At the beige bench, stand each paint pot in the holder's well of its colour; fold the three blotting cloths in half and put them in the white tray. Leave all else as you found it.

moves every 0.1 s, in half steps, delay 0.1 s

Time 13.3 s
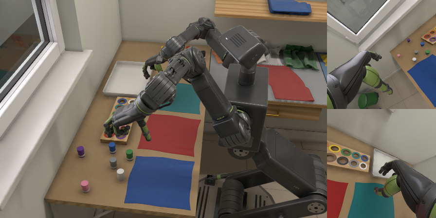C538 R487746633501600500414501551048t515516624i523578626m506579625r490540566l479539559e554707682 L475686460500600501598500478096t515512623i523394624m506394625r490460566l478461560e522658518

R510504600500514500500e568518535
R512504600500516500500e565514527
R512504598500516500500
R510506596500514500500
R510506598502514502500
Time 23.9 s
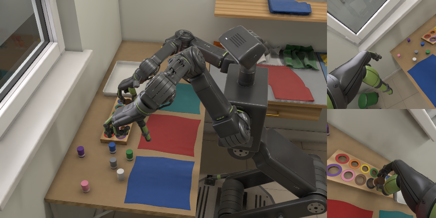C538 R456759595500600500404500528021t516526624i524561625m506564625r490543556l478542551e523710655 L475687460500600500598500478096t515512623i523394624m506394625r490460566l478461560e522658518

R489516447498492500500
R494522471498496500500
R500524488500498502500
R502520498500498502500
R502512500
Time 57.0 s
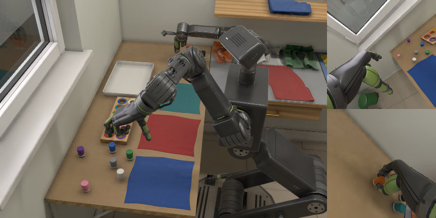C538 R519772737500600500493500600022t515528624i524563626m506565625r490541557l478541552e595724692 L475686461500600500598500478096t515512623i523394624m506394625r490460566l478461560e522658518

R474458444502488500500r499501499
R465460428500482500500e488486500 Le500500500
R460466416500478500500
R455470413500476500500
R455480411500476498500
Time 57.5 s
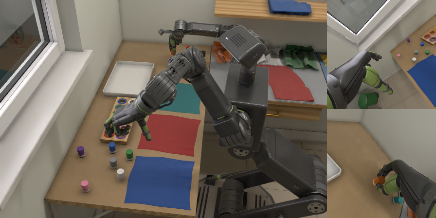C538 R511762722500600501479499598022t515528624i524563626m506565625r490542556l478542551e593721692 L475686461500600500598500478096t515512623i523394624m506394625r490460566l478461560e522658518

R451486412500474500500
R449490411498472500500
R449492411498472500500
R449494411500472500500
R449494411500472500500
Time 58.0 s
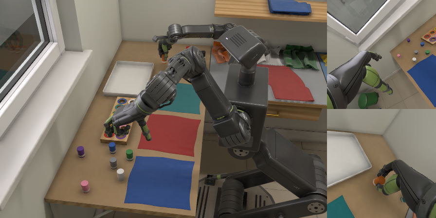C538 R498759698500600500456500590022t515528624i524563626m506565625r490542556l478542551e584719692 L475686461500600500598500478096t515512623i523394624m506394625r490460566l478461560e522658518

R449492411500470500500e449480490
R449492411500470500500
R449492411500472500500i498491497r500501499
R451494412498472500500
R449494412498472500500
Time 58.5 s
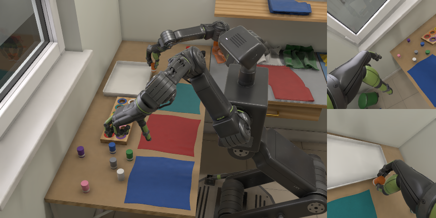C538 R484758675500600501434500575022t515528624i524563626m506565625r490542556l478542551e569715689 L475686461500600500598500478096t515512623i523394624m506394625r490460566l478461560e522659518

R449494412500472500500
R449494411500470500500
R451492412500470502500
R452492414500472502500
R451494412500472500500e441488463
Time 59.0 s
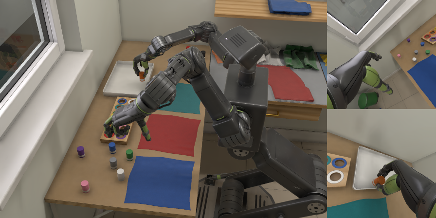C538 R468757649500600501415500552022t515528624i524562625m506565625r490543556l478542551e550712681 L475686460500600500598500478096t515512623i523394624m506394625r490460566l478461560e522659518

R451494412500472500500e442486459
R451492412500472502500
R451492412500472502500
R453494410498472500500
R459494410498474500500
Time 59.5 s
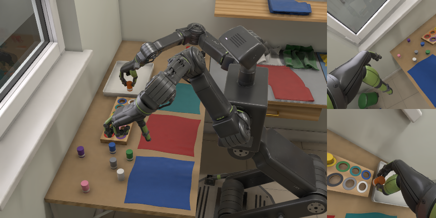C538 R455756628500600501405500531021t515528624i524562625m506565625r490543556l478542551e537710671 L474687460500600500598500478096t515512623i523394624m506394625r490460566l478461560e522658518

R464496407500474502500
R473498408500476502500
R478498404500478500500
R484498401500480500500
R485500399498480500500
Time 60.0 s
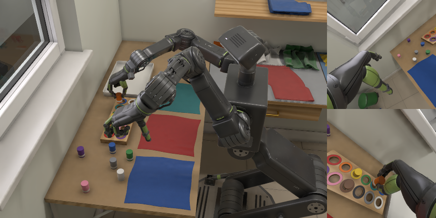C538 R445756600501600501400501506021t515528624i524562625m506565625r490543556l478542551e522710652 L474687460500600500598500478096t515512623i523394624m506394625r490460566l478461560e522658518

R486500403498480502500
R486504413500482502500
R489510427500486500500
R493520446498490500500
R495526466498492500500
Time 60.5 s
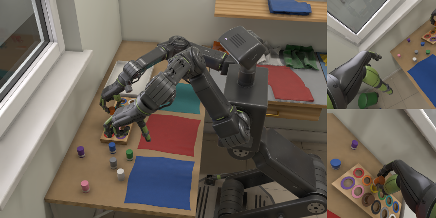C538 R441757578501600501400501491021t515528624i524562625m506565625r490543556l478542551e515711639 L474687460500600501598500478096t515512623i523394624m506394625r490460566l478461560e522658518

R499532486
R502530498
R502522502500500502500
R502512502
R502504502
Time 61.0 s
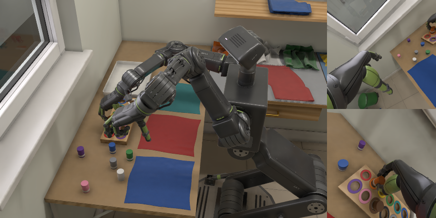C538 R440765573500600500401500487021t515528624i524562625m506565625r490543556l478542551e513716636 L474687460500600501598500478096t515512623i523394624m506394625r490460566l478461560e522658518

hold
hold
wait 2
R503498504
R503498505
Rt503515496m500493497
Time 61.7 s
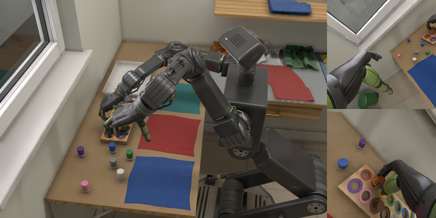C538 R440766574500600500401500488021t515528624i524562625m506565625r490543556l478542551e513716637 L474687460500600501598500478096t515512623i523394624m506394625r490460566l478461560e522658518

hold
hold
R502498502
R501500504
R499502504
